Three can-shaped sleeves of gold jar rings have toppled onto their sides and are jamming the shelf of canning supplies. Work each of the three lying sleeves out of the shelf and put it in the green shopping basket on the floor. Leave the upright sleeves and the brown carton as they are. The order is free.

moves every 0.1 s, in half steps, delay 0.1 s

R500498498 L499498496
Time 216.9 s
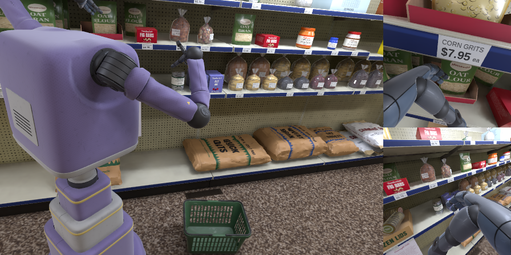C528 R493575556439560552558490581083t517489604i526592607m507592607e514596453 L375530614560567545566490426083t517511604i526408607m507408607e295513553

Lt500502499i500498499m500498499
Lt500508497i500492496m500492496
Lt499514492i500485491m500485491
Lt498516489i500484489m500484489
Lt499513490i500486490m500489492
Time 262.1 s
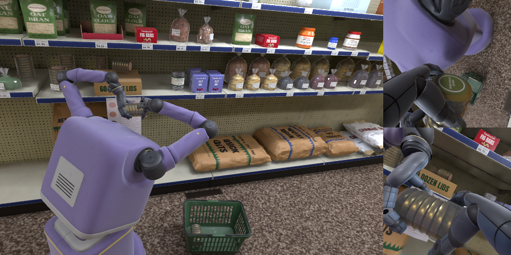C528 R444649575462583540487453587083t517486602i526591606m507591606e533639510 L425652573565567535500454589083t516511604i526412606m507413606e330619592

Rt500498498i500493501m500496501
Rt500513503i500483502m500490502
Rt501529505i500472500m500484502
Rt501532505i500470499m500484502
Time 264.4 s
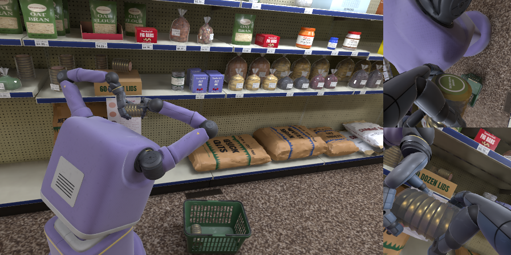C528 R444649574462584539487453587081t518489604i526586607m507586607e532639510 L425652573565568534503453588083t516513603i526409606m507409606e330618592

R500498498502500500500 Lt501510494i500484491m500486492
Lt501513490i500483488
Lt500512490i500488492
Rt499533502 Lt500508492i500496498
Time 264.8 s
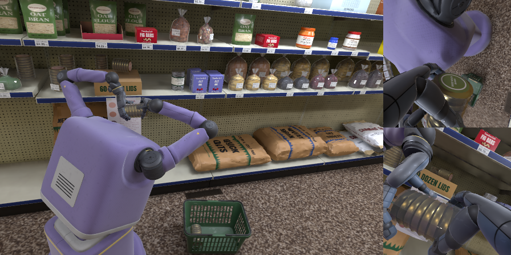C528 R443650574462584540486453587081t517489604i526586607m507586607e532640510 L425652573565568534502453588083t517523598i526397600m507397600e330618592

Lt499500499i500501500
Lt499496503
Lt500495504i500501500
hold
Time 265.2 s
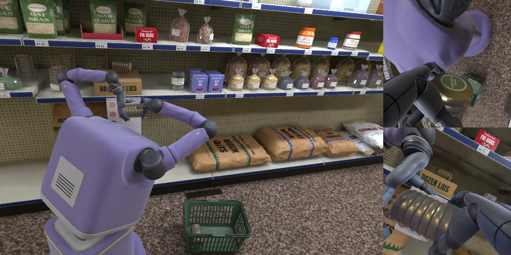C528 R444650575462584540487453587081t517489604i526586607m507586607e532639510 L425652573565568534502453588083t516527594i526394598m507394598e330618592

hold
Lt500499501
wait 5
R506498499
R525506503
R545516509t498532502
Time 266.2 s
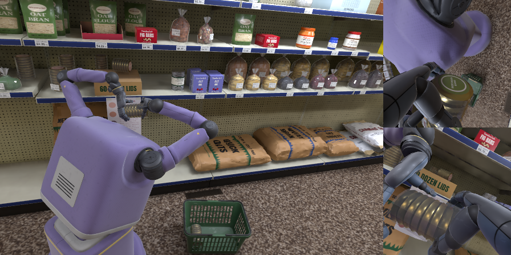C528 R446650575462584540487452587081t517489604i526586607m507586607e534641508 L425652573565568534503453588083t517524596i526394598m507394598e330618592

R559530509497502503500
R565542508495506503500 L502494500500498498500
R560556501491512504500 L510486506494486491500
R553568497485518505500 L517478513491478488500
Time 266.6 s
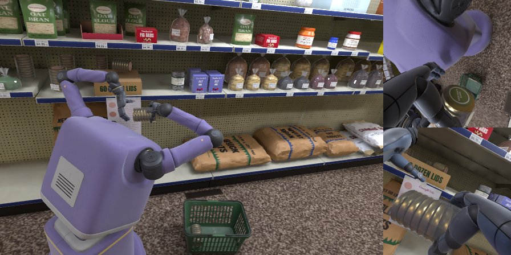C528 R459660577462584538492456589081t517489604i526586607m507586607e541650501 L426651574565567536498455589083t517524596i526394598m507394598e330619592

R548572494483520508500 L520472518489474486500
R548574494483520508500 L523468520487470487500
R548574494483520508500e518540469 L523468522484468485500e503504505
R549574491485520507500 L521468522482470483500e502508510
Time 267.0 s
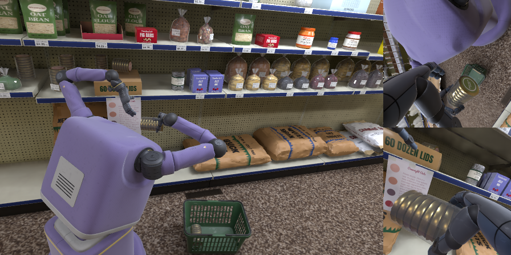C528 R468674576462586533506466594081t517489604i526586607m507586607e544657497 L430646578563565542477464590083t517524596i526394598m507394598e329618591

R549574491485522507500 L518466525482470483500e499506504
R547574490485522507500 L515466523482470483500e497498497
R547574490485522505500 L515466523480472484500
R546574488485522505500 L514466526480472484500
